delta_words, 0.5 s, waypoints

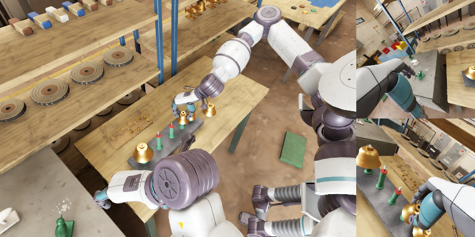R 47 853 730, 0 100 0, -93 0 36, 34, tips 21 28 153, 34 82 155, 9 84 154. L -91 555 187, 0 100 1, 99 0 -10, 119, tips 21 14 152, 30 -130 154, 6 -130 154. Base. Camera 992, 2 77 64, 100 -3 0

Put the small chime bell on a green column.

R left 2 down 6 near 2 ccw 1 close 14t502518496i499492498m500491497 L right 1 down 1 near 1 tipaway 0 B500500500
